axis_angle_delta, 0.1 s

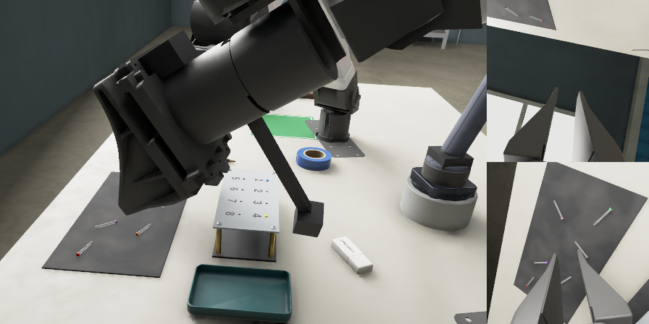R 416 -52 60, 41 -14 -90, -86 -38 -33, 24. L 419 190 156, 74 -36 -57, 38 92 -8, 24. Camera 389 525 350, -15 -89 -43, -99 15 5

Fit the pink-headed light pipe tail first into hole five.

right position: 2.6 -1.6 -0.9; rotation: -0.86 0.24 0.44 15.2
